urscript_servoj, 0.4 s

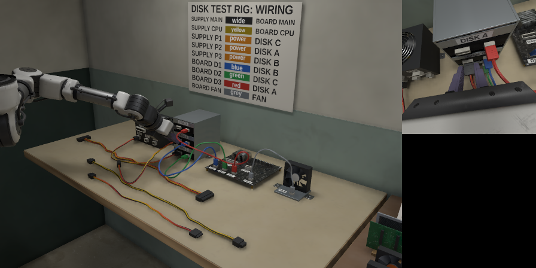R joints -63 95 100 119 -44 -60 104, 823 46 79, 71 5 -70, 7 -100 0, 24. Torso joints 652. Base. Camera 29 -907 549, 66 67 -34, 71 -70 0
servoj([-1.0990, 1.6525, 1.7503, 2.0696, -0.7720, -1.0546, 1.8160])
rq_move(200)
set_torso([0.652])
set_base([0.000, 0.000, 0.0000])

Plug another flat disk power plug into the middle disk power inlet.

servoj([-1.0746, 1.6500, 1.7520, 2.0184, -0.7909, -1.0357, 1.8415])
rq_move(255)
set_base([0.000, 0.000, 0.0001])
